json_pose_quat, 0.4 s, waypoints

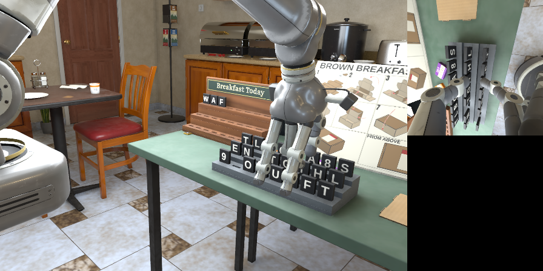R 558 -305 103, 33 -2 -94, -94 5 -33, 22, tips 0 -24 176, 30 124 157, 0 21 178, -30 122 159. Base. Camera -73 -571 340, 72 63 -29, 66 -75 1
{"arm": {"position": [0.558, -0.305, 0.103], "rotation": [0.116, -0.677, 0.717, -0.121], "gripper": 0.022, "thumb": [0.000, -0.024, 0.176], "index": [0.030, 0.124, 0.157], "middle": [0.000, 0.021, 0.178], "ring": [-0.030, 0.122, 0.159]}, "base": [0.000, 0.000, 0.000]}

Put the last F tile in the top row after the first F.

{"arm": {"position": [0.549, -0.322, 0.089], "rotation": [0.115, -0.676, 0.717, -0.122], "index": [0.030, 0.125, 0.157], "ring": [-0.030, 0.126, 0.156]}}
